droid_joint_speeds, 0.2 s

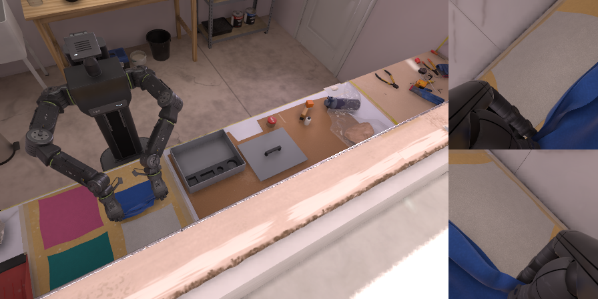R joints 103 20 -120 67 83 -42 51, 696 -105 51, 1 3 -100, 99 11 2, 0, tips 11 32 106, 14 43 105, 2 42 107, -11 38 102, -23 40 92. L joints 104 16 -122 71 77 -46 67, 679 70 51, 1 -3 -100, -100 1 -1, 0, tips 13 -29 105, 18 -41 105, 2 -41 106, -10 -39 102, -24 -39 92. Torso joints 648. Base. Camera 1249 38 1248, -47 31 -83, 45 89 7

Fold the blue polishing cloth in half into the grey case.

[0.01, 0.00, 0.00, 0.01, 0.00, -0.01, 0.00, 1.00, 0.000, 0.000, 0.000, 0.000, 0.000, 0.000, 0.000, 0.000, 0.000, 0.000, 0.000, 0.000, 0.000, 0.000, 0.000, 0.00, -0.01, 0.01, -0.02, 0.02, -0.01, -0.02, 1.00, 0.000, 0.000, 0.000, 0.000, 0.000, 0.000, 0.000, 0.000, 0.000, 0.000, 0.000, 0.000, 0.000, 0.000, 0.000, 0.000, 0.000, 0.000, 0.00]
